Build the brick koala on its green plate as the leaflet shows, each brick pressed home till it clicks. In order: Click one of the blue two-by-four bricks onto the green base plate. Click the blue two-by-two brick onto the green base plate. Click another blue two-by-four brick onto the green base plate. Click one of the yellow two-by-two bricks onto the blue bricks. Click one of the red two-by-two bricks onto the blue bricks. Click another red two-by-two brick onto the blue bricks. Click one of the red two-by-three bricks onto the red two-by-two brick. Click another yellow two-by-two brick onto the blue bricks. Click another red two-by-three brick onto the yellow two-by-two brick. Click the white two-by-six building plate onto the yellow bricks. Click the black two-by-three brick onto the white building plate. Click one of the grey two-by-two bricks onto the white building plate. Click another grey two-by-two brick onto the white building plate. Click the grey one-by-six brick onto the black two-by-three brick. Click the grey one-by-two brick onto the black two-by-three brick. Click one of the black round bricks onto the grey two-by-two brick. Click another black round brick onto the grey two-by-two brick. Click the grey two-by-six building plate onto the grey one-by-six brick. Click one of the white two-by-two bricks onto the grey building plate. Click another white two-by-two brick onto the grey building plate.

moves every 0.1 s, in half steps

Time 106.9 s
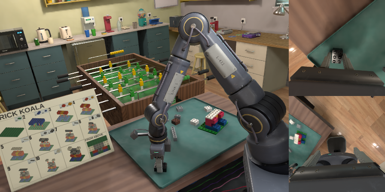C524 R656568466500600500596500472110e645516389 L495657425500600500518500598031e533531440

L502498498500500500464
hold
hold
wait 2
L504476501
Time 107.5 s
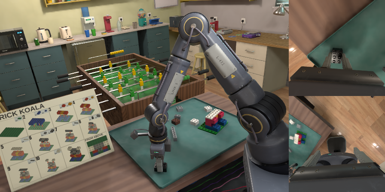C524 R656568466500600500596500472110e645516389 L495657425500600500518500598030e533531440

L510454510500502500500
L533450536500506500500
L558464564500510500500e561462491
L570472581500514500500
